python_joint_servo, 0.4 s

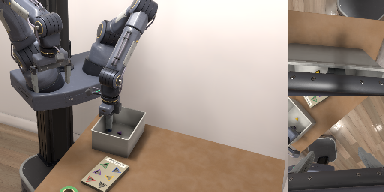R joints 2 6 7 97 -21 80 9, 398 -268 290, 0 0 -100, 0 -100 0, 110. L joints -20 55 17 98 -43 48 -80, 419 -36 34, 0 0 -100, -56 83 0, 0. Torso joints 500. Camera 1614 -836 1077, -66 54 -53, 60 80 6
right.servo_j([0.027, 0.097, 0.121, 1.689, -0.365, 1.403, 0.164])
right.gripper.move(0.110)
left.servo_j([-0.348, 0.963, 0.295, 1.708, -0.759, 0.844, -1.392])
left.gripper.move(0.000)
torso.move(0.500)

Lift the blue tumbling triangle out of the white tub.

right.servo_j([0.027, 0.098, 0.121, 1.688, -0.365, 1.403, 0.164])
left.servo_j([-0.346, 0.984, 0.280, 1.719, -0.777, 0.813, -1.379])
